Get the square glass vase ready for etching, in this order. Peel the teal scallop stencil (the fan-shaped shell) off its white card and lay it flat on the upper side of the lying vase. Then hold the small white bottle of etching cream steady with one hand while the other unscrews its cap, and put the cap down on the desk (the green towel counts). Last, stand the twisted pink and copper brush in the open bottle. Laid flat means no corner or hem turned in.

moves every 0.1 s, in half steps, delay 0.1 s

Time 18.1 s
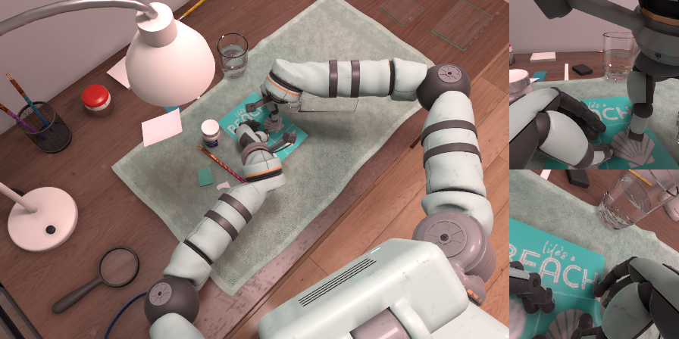C566 R513722384506597475476526594015t515520590i514558591m505537563e590663362 L508719372540571559582501443014t513474605i518447606m504447605e470686270

R503502490
R504504491
R504504491i500498500
R505504489
R505504489i500497500
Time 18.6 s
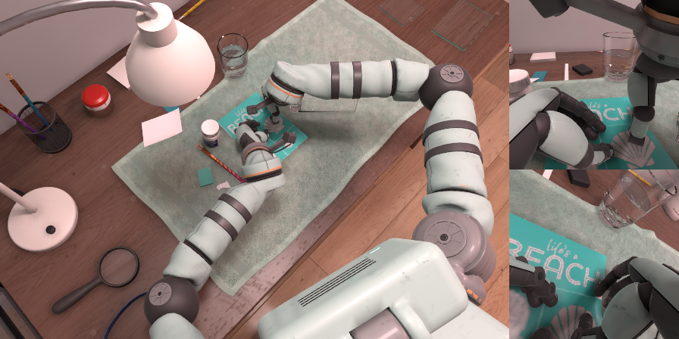C566 R514722383506597475476525594016t515520590i514560592m505537563e591663362 L508719372540571559582501443014t513474605i518447606m504447605e470686270

hold
R501504494i500496500
hold
Ri501495499
hold
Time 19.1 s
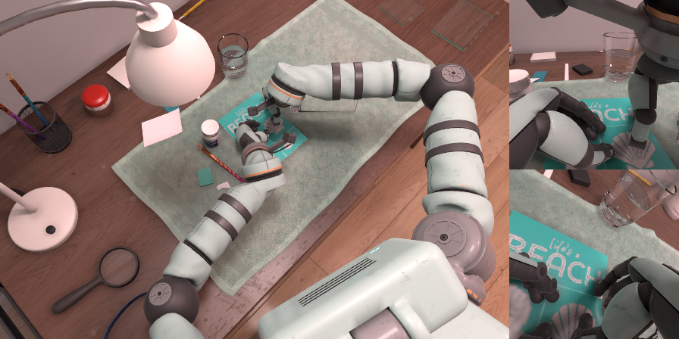C566 R514722383506597475476525594016t515520590i514560592m505537563e591663362 L508719372540571558582501443014t513474605i518447606m504447605e470686270

R501502494i501494499
R502500492
R502500492
R502498492t499501500
R502496492i500496499 Lm498490505
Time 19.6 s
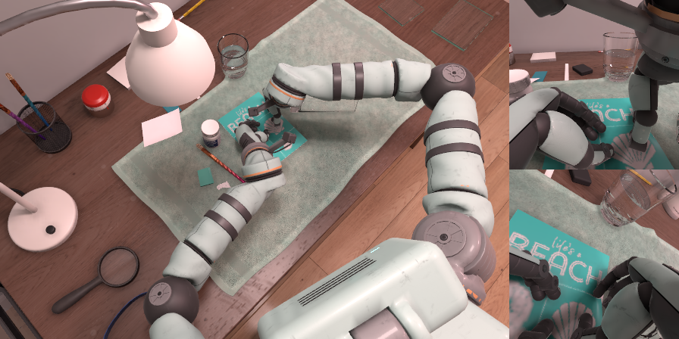C566 R515722382506597475476526594014t515520590i514557592m505537563e592663362 L507719372540571558582501443014t513474605i518447606m504447605e470686270

R501494494
R502494496
R501492498i500499500
R501492498i500501500 Lm497490504
R501492498
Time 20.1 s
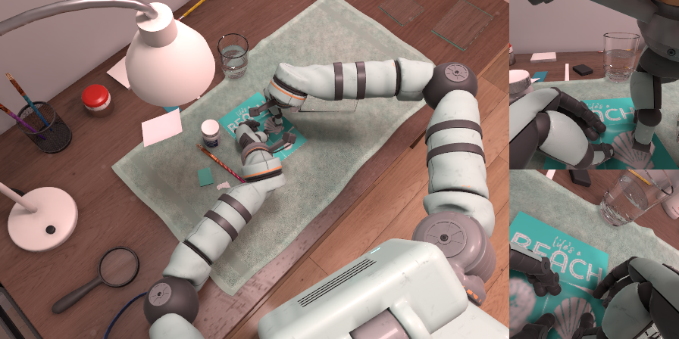C566 R515720381506597475476526594012t514521590i515554591m505537562e592662362 L507719372540571559582501443014t513474605i518447606m504447606e470686270

Ri499503500 Lm497490503
hold
hold
hold
R499496497495500497500
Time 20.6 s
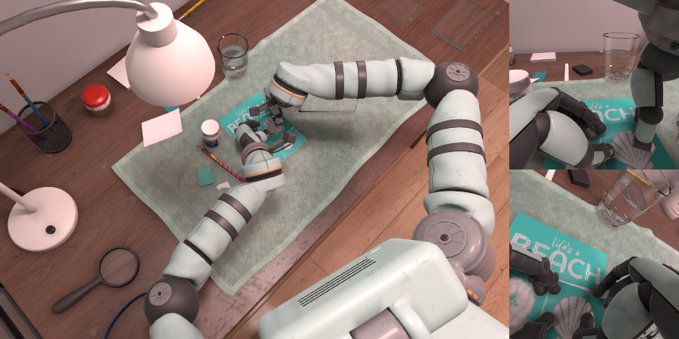C566 R515720381506597475476526594013t514521590i514557591m505537563e592661362 L507719372540571559582501443014t513474605i518447606m503447605e470686270

R500492496488500496500 Lm498490504
R500490496484500496500
R499488497484500496500
R501488498484500496500
R500488496482500495500
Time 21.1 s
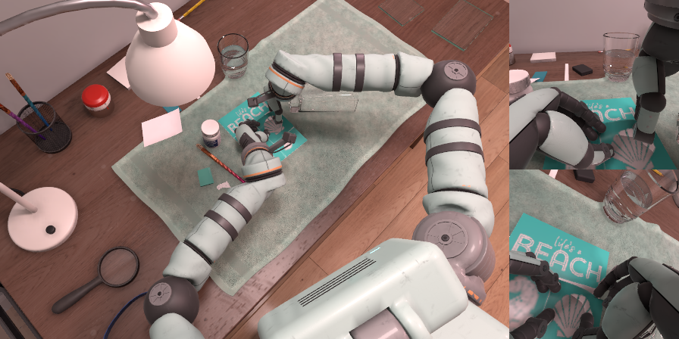C566 R515717379509592463477538590013t514521590i514557591m505537563e591660362 L507719372540571559582501443014t513474605i518447606m503447605e470686270

R501488494482500495500
R500490496485500495500
R499492497490500497500
hold
hold
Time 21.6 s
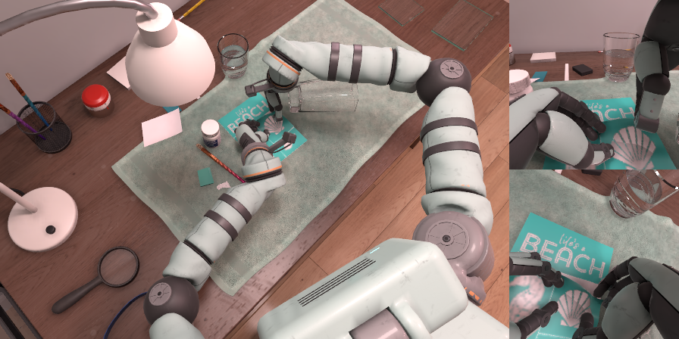C566 R516715378512587451479550584013t514521590i514557591m505537563e589660362 L507719372540571559582501443014t513474605i518447606m503447605e470686270

Lm498489503
R500500500
R500502500496500498500
R500502500493500496500
R499504497492500498500 Lm498490504
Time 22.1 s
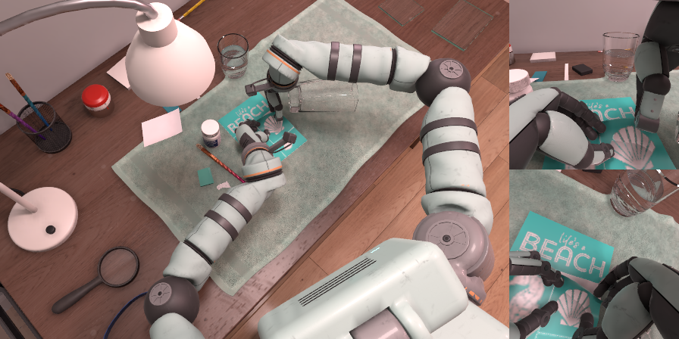C566 R516715378512586450479552583013t514521590i514557591m505537563e588660362 L508719372540571558582500443014t513474605i518447606m503446605e470686270

R499506497
R500502500498500499500 L500512500
hold
hold
R498500499 Lm498490505
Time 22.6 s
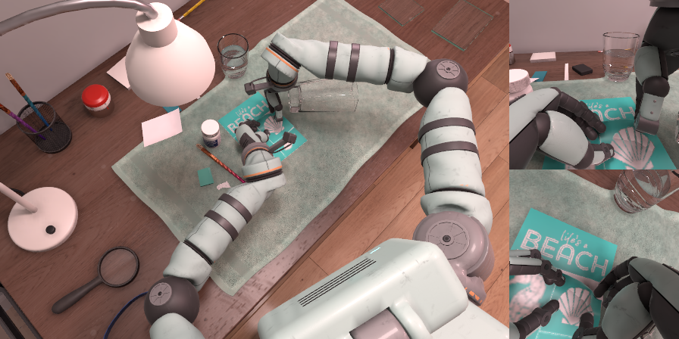C566 R516716378513584447480555581013t514521590i514557591m505537563e587660362 L508719372540571559582501443014t513474605i518447606m504447605e470686270

hold
hold
L500512500
R500496500
R499492502
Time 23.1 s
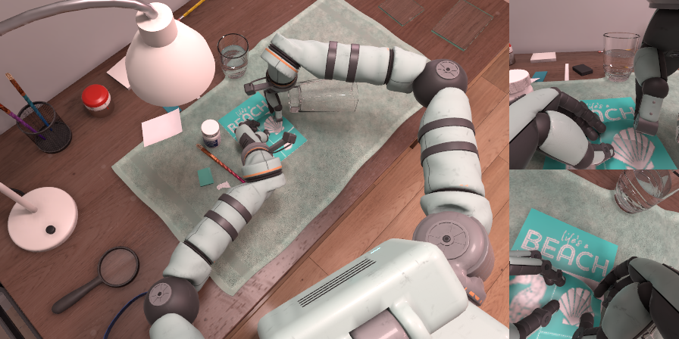C566 R516716378513584447480555581013t514521590i514557591m505537563e587660362 L507719372540571559582501443014t513474605i518447606m504447605e470686270

R498492508502500501500e497508501
R495496513508500502500
R495504515514500503500
R495508520516500504500
R495514518516500504500
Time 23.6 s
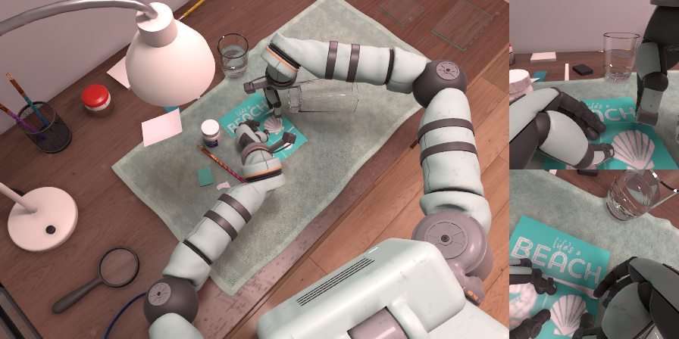C566 R515716381511588453479548585013t514521590i514557591m505537563e587661362 L507719372540571559582501443014t513474605i518447606m504447605e470686270

R495516513518500505500 Lm497489504
R498514508513500505500
hold
R497500501502500501500
R498498499
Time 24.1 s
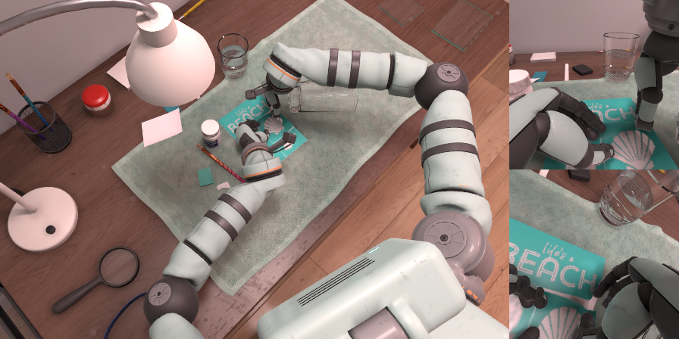C566 R514719384509592463477538590013t514521590i514557591m505537563e589663362 L507719372540571559582501443014t513474605i518447606m503447605e470686270

Lm497489504
R500498500
R500500500t501505500i501496500
R501500498504500500500
R502502496506500501500i501496501
R504502497506500501500i500496501
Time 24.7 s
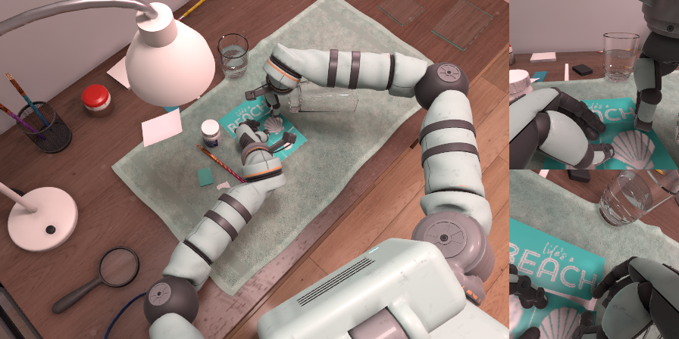C566 R514720384509593465477536590009t514524590i515555591m505537562e589663362 L507719372540570559582501443014t513474605i518447606m503447605e470686270

R504502497506500501500t500501500i500496500 L500512500
R504502497505500503500t500501500i500495500 Lm498488504
R502502496505500503500t500502500i501495500
R501502498506500501500t500503500i501495500
R501502498504500500500t500503500i501495500
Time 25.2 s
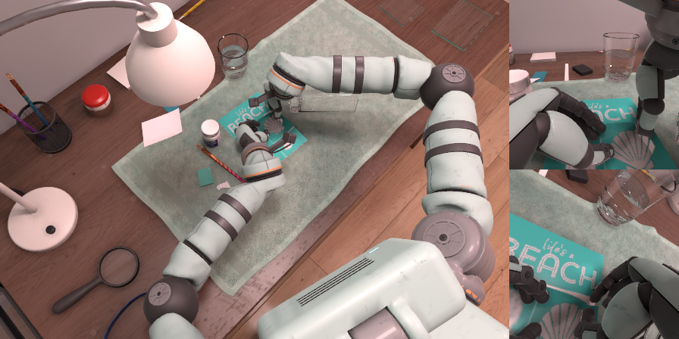C566 R515721384507595470477531592003t515527590i515549592m505537562e591663362 L508719372540571559582501443014t513474605i518447606m503447605e470686270

R503500499t500504500i500495499 Lm498488503
R501500498502500501500t500504500i500495499
Rt500504500i501495499
Rt500505500i501496499
Rt500505499 Lm497489504
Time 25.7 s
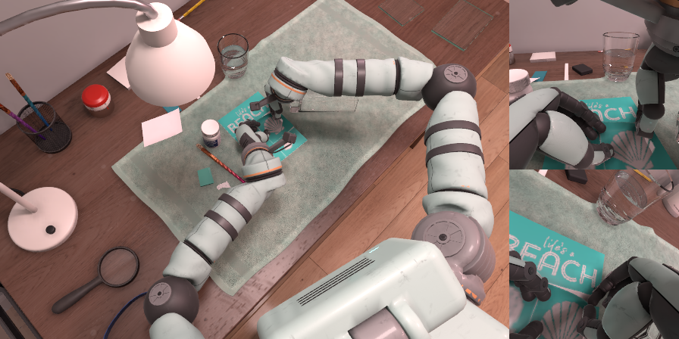C566 R516721384506596473477528593000t515531591i516543592m505537562e592663362 L508719372540571558582500443014t513474605i518447606m504446605e470686270

Rt500502498i500498498
Rt500505497i500495497m500500498
Rt501507495i501493495m500500497
Rt501508496 L498512499m498489505
Rm500500497
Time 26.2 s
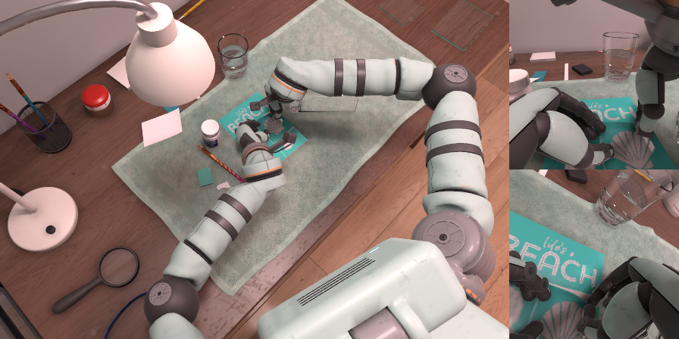C566 R516721383506596473477528593000t515531591i516542592m506537561e592663362 L508719372540571558582500443014t513474605i518447606m503446605e470686270

R500488500501502498500t500506496i501495496m500500499
R498472499500508496500t500499498i500503499m500500501
R498468499502516492500t499492499i498513500m500499503
R496480500502524487500t499488501i498516500
R494490499503528486500i498514501m500500502 Lm497489504
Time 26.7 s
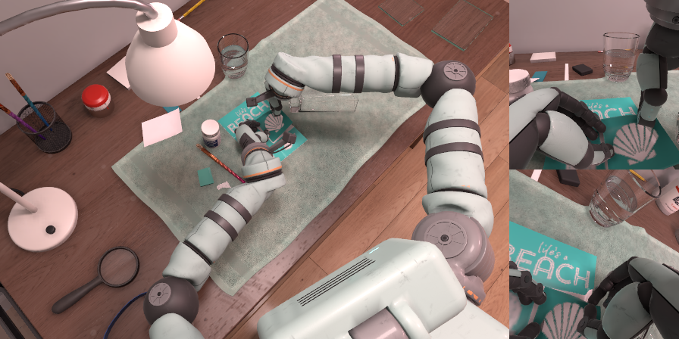C566 R516717383508596473484528595000t515530590i516546591m506536560e590660362 L508719372540570559582501443014t513474605i518447606m504447605e470686270

R496494500503530486500t500494500i499507500
R496496500503530486500i500502500
R495494497501528485500 L500512500
R495494497501528485500e453484499
R496494500503530486500 Lm497490504
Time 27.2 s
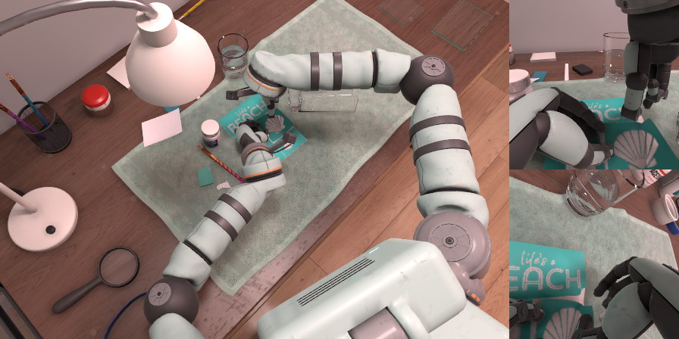C566 R514715383513595472514527595016t514520590i514559591m506536562e580658363 L508719372540570559582501443014t513474605i518447606m503447605e470686270

R496494500503530486500e451478495
R496494500503530486500
R496492500503528486500e453478492
R496494498502526487500e455480491
R496494498501522489500
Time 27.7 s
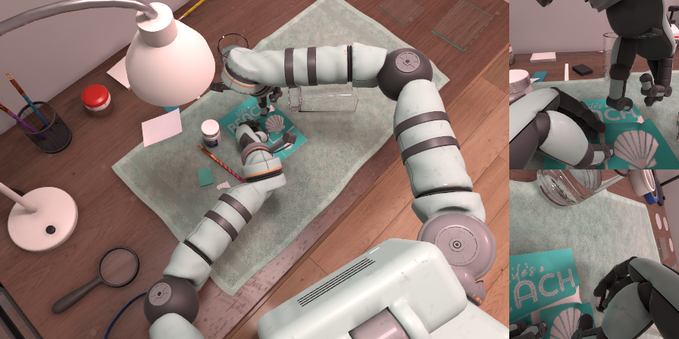C566 R514714383517593469544521587016t514520590i514559591m506536562e568652362 L508719372540570559582501443014t513474605i518447606m503447605e470686270

R496496498503516490500 L500510500
R498498499501510494500
L500512500
R500498500500502500500 Lm498489504
hold
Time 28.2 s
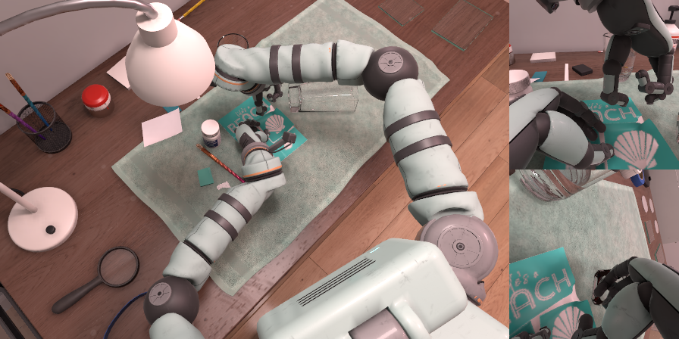C566 R513713383519592467557517580016t514520590i514559591m506536562e562650360 L507719372540571559582501443014t513474605i518447606m503447605e470686270

hold
L500510500
hold
R500500500
hold
hold
Lm498489504
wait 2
R501494494502510501500
R501488489503520504500
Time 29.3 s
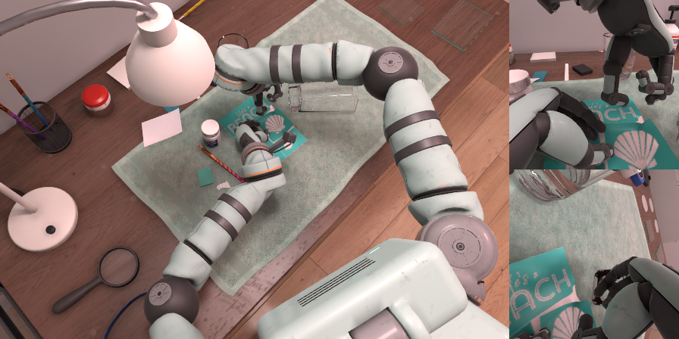C566 R513713383519593467558516580016t514520590i514559591m506536562e562650360 L507719372540571558582500443014t513474605i518447606m503447605e470686270

R503482486501526507500
R503480481500532509500
R503482481501534507500e504490500
R503482481501534507500e504486500
R503482481503532508500
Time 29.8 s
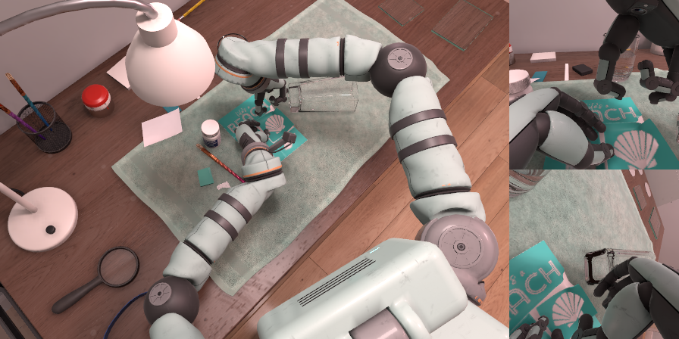C566 R513708378503594466577520560016t514520590i514559591m506536562e564648361 L508719372540571558582500443014t513474605i518447606m503447605e470686270

R505482485503532508500
R511490488504532509500
R516496490507532508500
R519500494507532508500
R520502496509532509500
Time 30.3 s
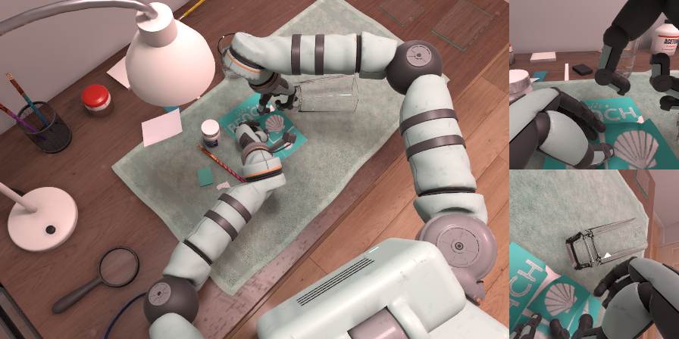C566 R516706375485595473590525535016t514520590i514559591m506536562e571648362 L508719372540571558582500443014t513474605i518447606m503447605e470686270

R522504496509532509500
R522504496509532509500
R521504495509532509500 Lm498488504
R521504495509530509500
R521506495509530509500
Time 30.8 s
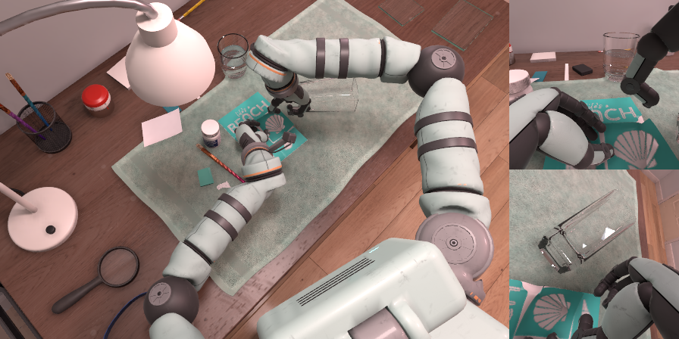C566 R521707374470595489595531508016t514520590i514559591m506536562e582651362 L508719372540571558582500443014t513474605i518447606m503447605e470686270

R520512496510530507500
R518532500508524506500
R513550502504516504500
R507550504
R504538504500502500500
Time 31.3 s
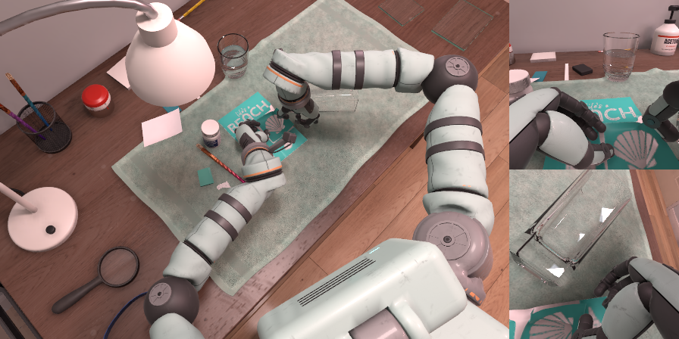C566 R526716374463593503592537490016t514520590i514559591m506536562e590657362 L508719372540571558582500443014t513474605i518447606m503447605e470686270

R501520503 L500512500
R500506500
L500510500m498489504
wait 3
R498496499
hold
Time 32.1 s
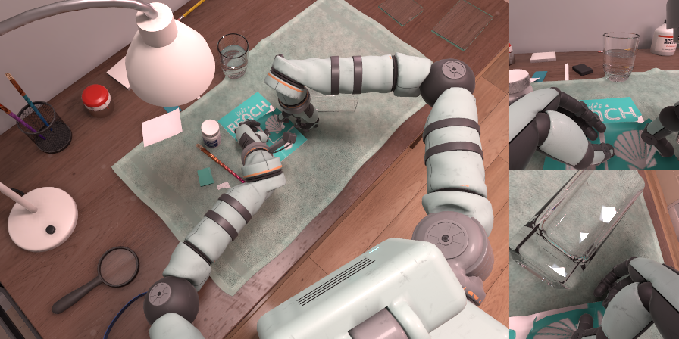C566 R526720375463593503592537490016t514520590i514559591m506536562e590660362 L508719372540571558582500443014t513474605i518447606m504447605e470686270

hold
hold
R489500499502500501500
R480500499
R476500499
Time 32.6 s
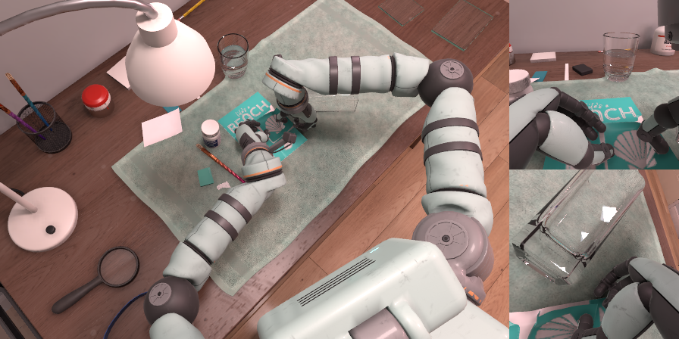C566 R524720375463593504592537490016t514520590i514559591m506536562e589660362 L508719372540571558582500443014t513474605i518447606m504447605e470686270

R477500502
R481500502
R487498500
R492498498
Lm498490504
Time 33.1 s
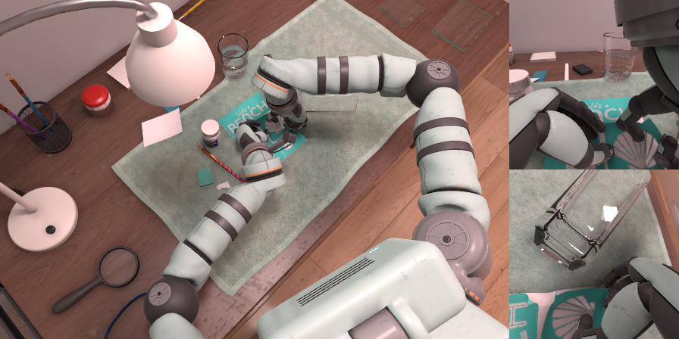C566 R519720375463593504592537490016t514520590i514559591m506536562e584661363 L508719372540571558582500443014t513474605i518447606m504447605e470686270

hold
hold
R506500496503492513500t500505500i500495500e526512497
R512498495504484522500
R513494493507482526500i500495500
R508494493507482526500i501495500
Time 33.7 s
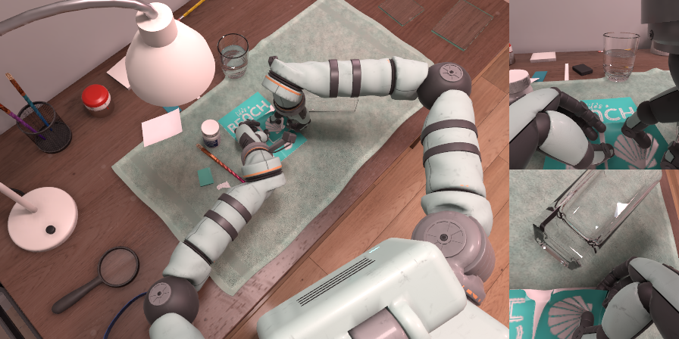C566 R521720374452588503588548499010t514523590i514555592m506536562e590662362 L508719372540571558582500443014t513474605i518447606m504447605e470686270

R504496496507482526500i500495500 L500512500
R504496497506484523500t500502500i500495500
R504498497505488521500t501503500i501495500
R501498498504490515500i501495500
R500496500502492510500t500503500i500495500
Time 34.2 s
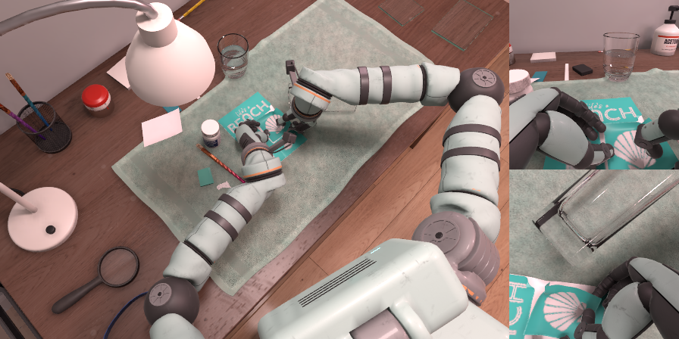C566 R521719373434575501574565514003t515527590i515548592m506536562e603662359 L508719372540571559582501443014t513474605i518447606m504447605e470686270

R500496500499494506500t500503500i500495500
Rt500504500i501495499
Rt500504500i501495499 Lm498489503
Rt500504500i501496498
Rt500504500i500497499
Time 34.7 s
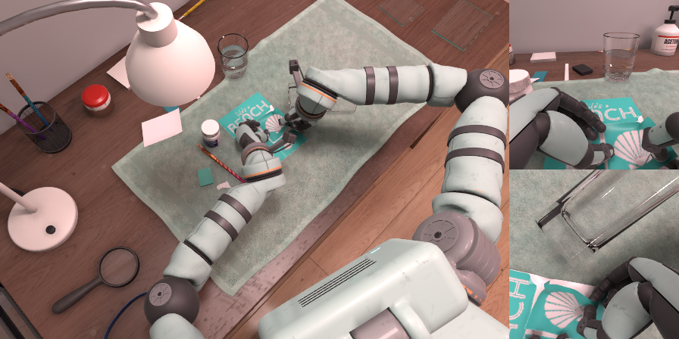C566 R521718373431573498571568517000t515531591i516542592m506536562e606661358 L508719372540571559582500443014t513474605i518447606m504447605e470686270

Rt500505500
Rt500502499
R498498499t500504497i501495496m500500499
R498496499t501507496i502492495m500500497
R497494496t501507496 Lm497490505
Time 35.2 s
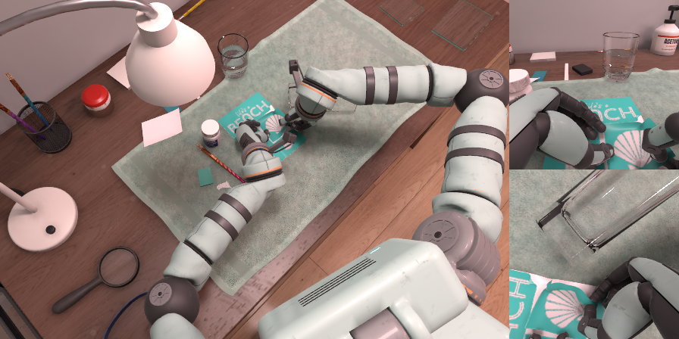C566 R521718373431573498571568517000t515532591i516542592m506536562e606661358 L508719372540571558582500443014t513474605i518447606m504447605e470686270

R497492496i502492495m500500497
R496492498m500500497
R496492498
R498494499m500500497
hold
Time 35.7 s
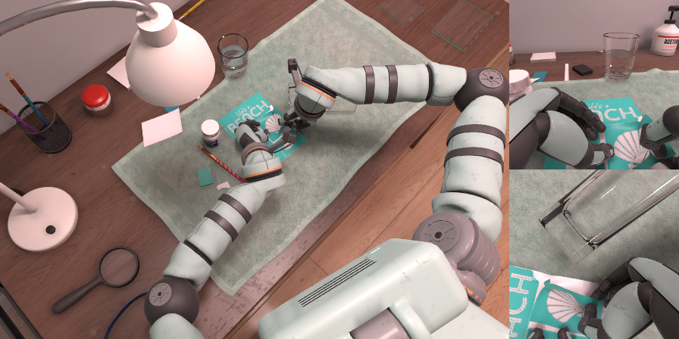C566 R521717373431573498571568517000t515532590i516542592m506537557e605661358 L507719372540570559582501443014t513474605i518447606m503447605e470686270

Rm500500497
hold
Rm500500498
R501496498m500501498 Lm498489504
R503492499
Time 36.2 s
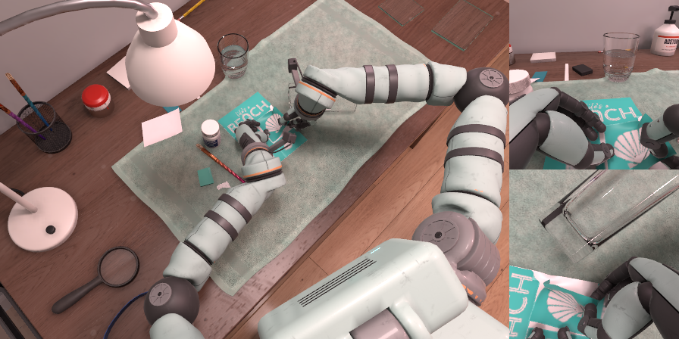C566 R521716373431573498571568517000t515532590i516542592m506537554e605661358 L507719372540570559582501443014t513474605i518447606m503447605e470686270

R502490501501500503500
R502490501
R504490500499500502500
R504488500498498504500
R504488500500498504500
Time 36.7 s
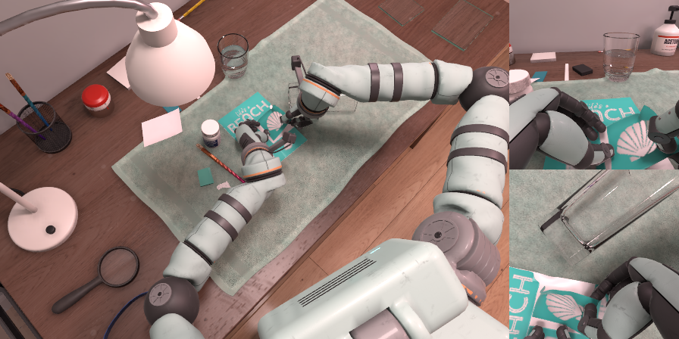C566 R522714373430571498570570517000t515532590i516542592m506538553e607659358 L507719372540570559582501443014t513474605i518447606m504447605e470686270

R504488502500500504500
R504490502498500504500
R504490500498500504500
R503490499499500506500
R503490499
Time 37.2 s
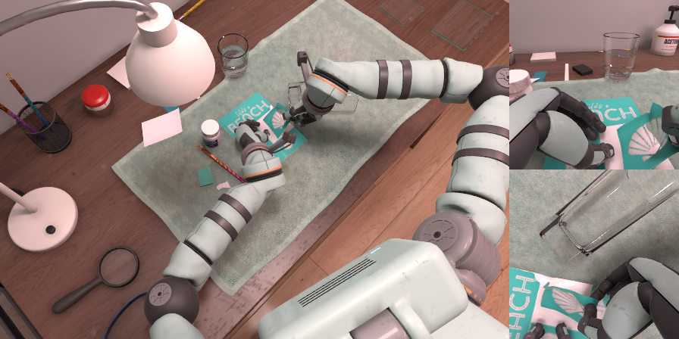C566 R523711373427568497567573517000t515532590i516542592m506538553e610657356 L507719372540571559582501443014t513474605i518447606m503447605e470686270

R502494501 Lm497489503
hold
hold
hold
R496482498505490503500 L499506497m498489504
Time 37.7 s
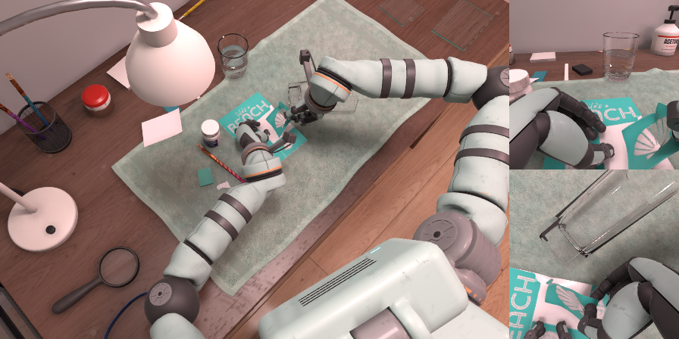C566 R523710373426567497566574517000t515532590i516542592m506538553e611656356 L508719372540571558582500443014t513474605i518447606m503447605e470686270

R494466499512482504500 L498498495
R494456499515476501500 L496492494
R494454499517472502500 L494486495
R495466497519472503500 L495480493m499494502
R495478497519472503500 L498476490m500498501
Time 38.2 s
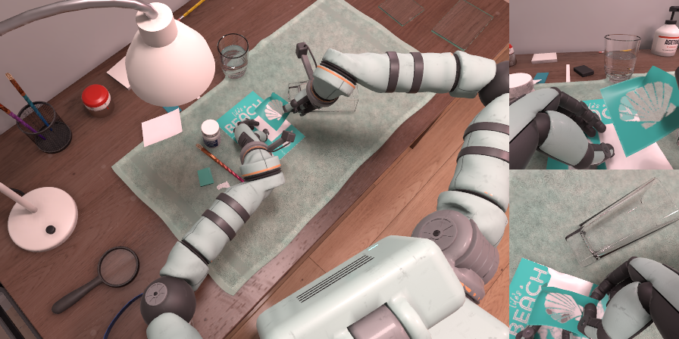C566 R522701373426566490558571539000t515532590i516542592m506538553e612652355 L507717371540571558582500443019t513474605i518447606m502438608e469686269

R496486498519470503500 L499474488m501507498
R498490499521470504500 L498474490502502501500m502509497e487486498
R496492498519470503500 L496474489m501508497
R496492500519472503500 L496474487501502498500
R496492500519472503500 L495474484m500502499
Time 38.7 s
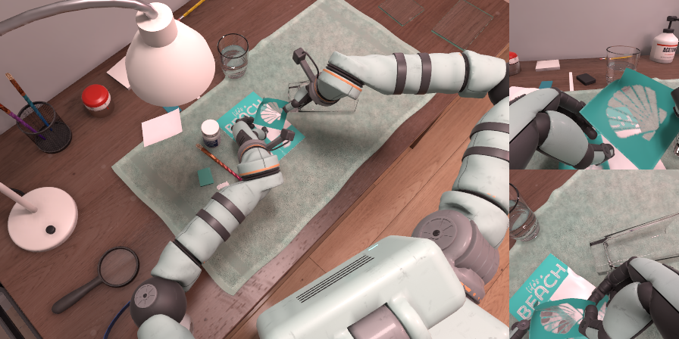C566 R520699373428567481542563566000t514532590i516542592m506538552e615649353 L506711369541570558582500442015t513474605i518447606m503445606e465683269

R496492498519470503500 L495474484
R496492498518472505500 L495474484501502498500
R496490498518472505500 L493476483
R496492498519470503500 L494476481501502498500
R496492500519470503500 L494476481501504498500
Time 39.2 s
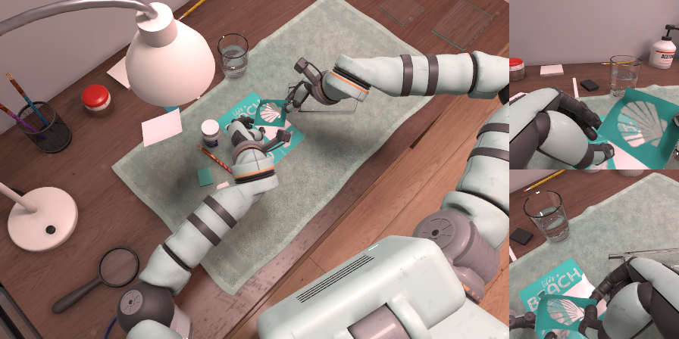C566 R519697373433569474518550585000t513531591i516541592m506538552e617647351 L504704365543570558581499441014t513474605i518447606m503447605e461682266

R496490500519472503500 L495478479e479490492
R496490498519472503500 L494478481502502501500e479488492
R496492498519472503500 L493478483503504499500
R496492498519472503500 L493478483
R496492498519470503500 L496478482501502498500
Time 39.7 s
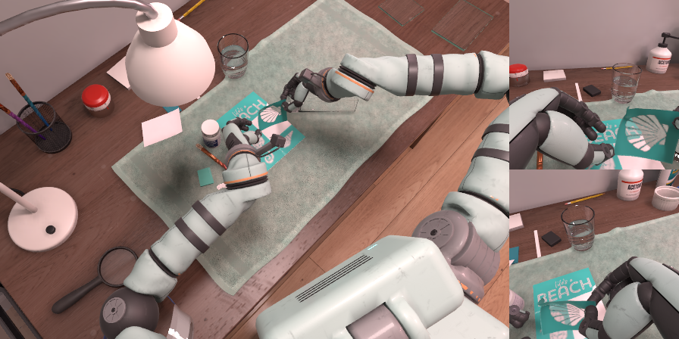C566 R518695373439573469492533594000t513531591i516541592m506538552e619645349 L503698360545568557579499439014t513474605i518447606m503447605e455680264

R496490498519470503500 L496480485
R496490498519472503500 L496482487500502500500
R496492498519472503500 L496482487
R496490498518472505500 L496484487501502498500
R496490498518472505500 L497484487
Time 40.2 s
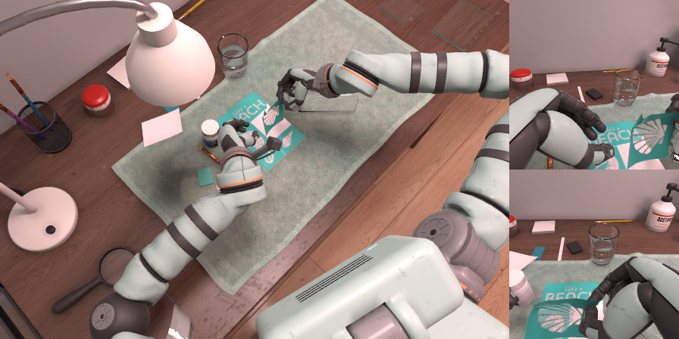C566 R517694374447578466465516592000t513532590i516541592m506538552e620643348 L501694357546568557578499437014t513474605i518447606m503447605e452678262

R496492498519472503500 L496486489501502498500
R496492496517474502500 L496488489
R497492496513480502500 L498488490502502501500
R498492499510486503500 L497490492
R499494497506492501500 L499492493
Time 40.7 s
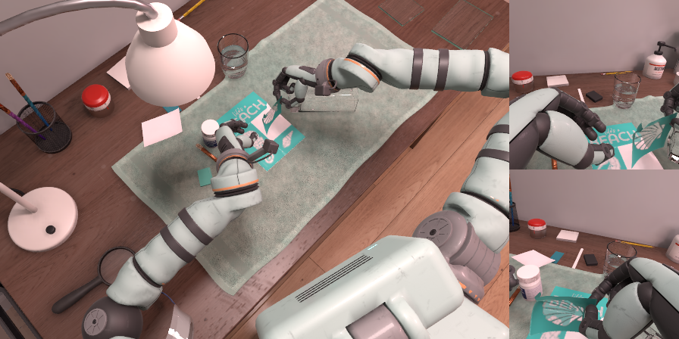C566 R516692374453582467444501583000t513532590i516541592m506538552e621643348 L500691355548567557577499436014t513474605i518447606m503447605e449678260

L500496496
hold
hold
hold
hold
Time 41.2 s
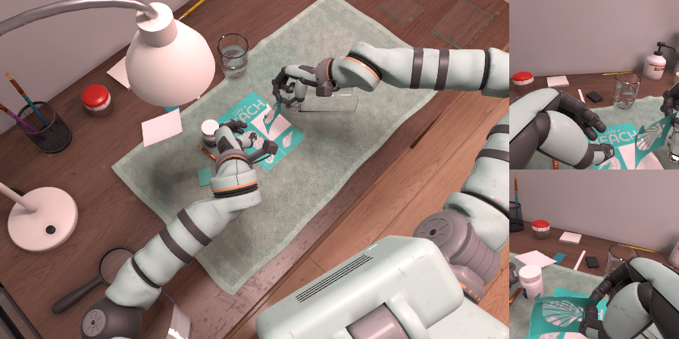C566 R516692374453582467442500581000t513532590i516541592m506538552e621643348 L500691355548567557577499436014t513474605i518447606m503447605e449678260

R500498496
R501496494
hold
R502496496
hold
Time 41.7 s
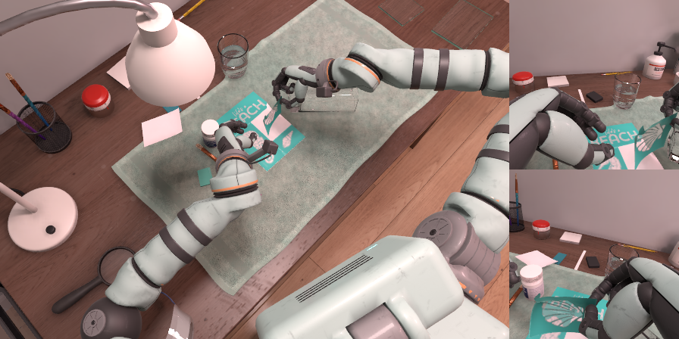C566 R516692373453582467442500581000t513532590i516541592m506538552e621643348 L500691355548567557577499436014t513474605i518447606m503447605e449678260

hold
L512492504501496498500t500501500i500499500
L526488511504492497500t500504500i500496500m500497500
L534484517504490497500
L537484521503490499500e538490531
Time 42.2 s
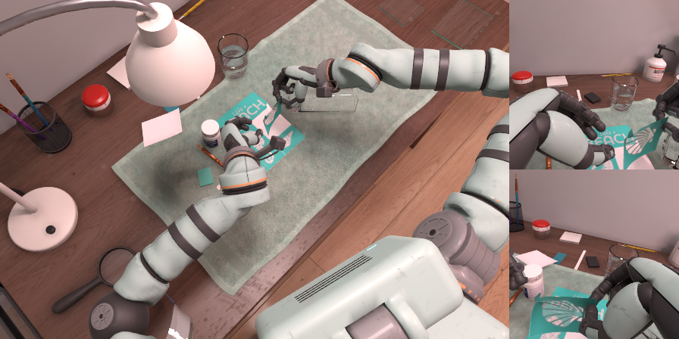C566 R516692373453582467442500582000t513532590i516541592m506538552e621643348 L504689357546566560579499439018t513476605i518445606m503445605e452678262

L533490523503492499500e537488528
L528496525503496499500
L521498522
L514498516
L507496508
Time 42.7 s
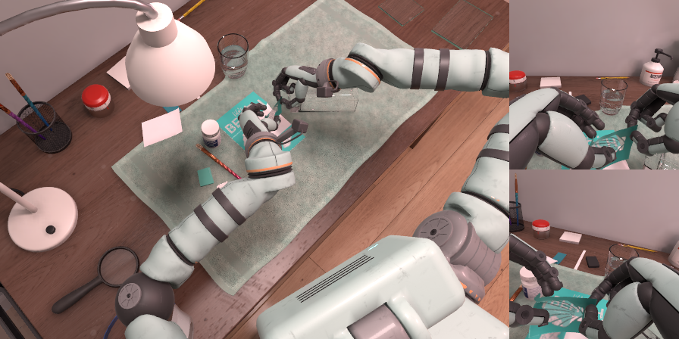C566 R517692373453582467442500582000t513532590i516541592m506538552e621643348 L511688364544564562582499443022t513478605i518443606m503444605e461676269

L503496499
hold
hold
Lt500496500i500504500m500503500
L499496497t500494500i500506500m500505500
Lt500494500i500506500
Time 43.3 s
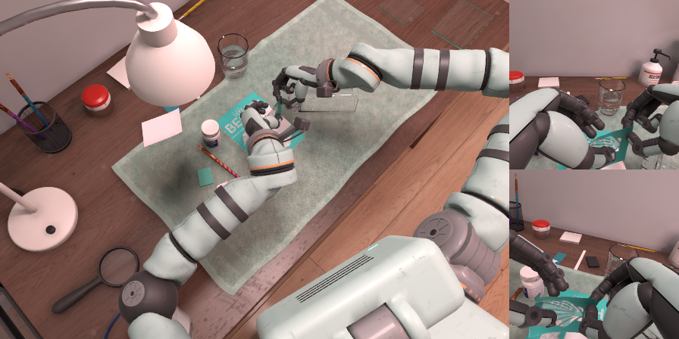C566 R517692373453582467442500582000t513532590i516541592m506538552e621643348 L512688365544564563582500443021t513478605i518444606m503444605e463675270

Lt500494500i500506500m500505500
Lt500499500i500502500m500501500
Lt500495498i499505498m500502499
Lt500498500i500502500m500502500
Lt500497499i500503499m500501500
